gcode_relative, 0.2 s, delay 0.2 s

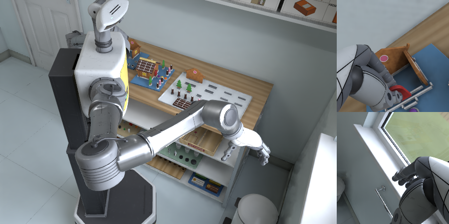R 542 -442 496, 0 0 -100, 100 0 0, 104, tips 9 -10 133, 25 112 135, 7 113 135, -11 113 131. L 33 863 92, 3 4 -100, -49 -87 -5, 0, tips 17 -40 134, 18 -58 136, 7 -48 68, -11 -46 60. Base. Camera 251 -1039 1265, 5 72 -69, 100 -3 4

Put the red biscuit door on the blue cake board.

T1 G91 G1 X0.4 Y0.1 Z-0.1
T2 G91 G1 X-0.2 Y0.2 Z-0.6
